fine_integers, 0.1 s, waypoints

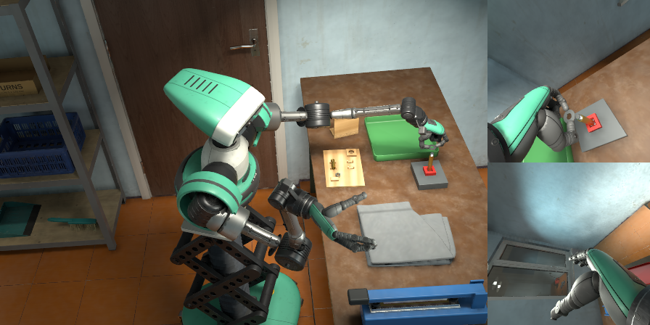R 515 -365 565, 96 23 17, 28 -88 -39, 96, tips 15 -12 123, 21 106 124, 4 106 125, -13 107 122, -28 104 102. L 694 415 145, 0 1 -100, -93 -36 0, 11, tips 18 -28 107, 18 -64 108, 6 -44 65, -10 -42 57, -22 -41 52. Base. Camera 565 -1276 1574, -26 70 -67, 96 26 -10
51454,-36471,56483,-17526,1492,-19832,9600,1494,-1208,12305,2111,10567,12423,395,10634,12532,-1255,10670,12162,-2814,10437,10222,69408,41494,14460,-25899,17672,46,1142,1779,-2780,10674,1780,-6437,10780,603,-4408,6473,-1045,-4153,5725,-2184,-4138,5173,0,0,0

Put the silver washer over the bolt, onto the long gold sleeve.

51440,-36528,56480,-17494,1458,-19781,9600,1492,-1201,12307,2112,10562,12425,393,10631,12533,-1256,10666,12164,-2815,10434,10224,69636,40739,12987,-25829,17622,-187,0,1749,-2945,10544,1862,-5965,10589,601,-4410,6464,-1064,-4172,5715,-2145,-4139,5157,-15,-4,-1
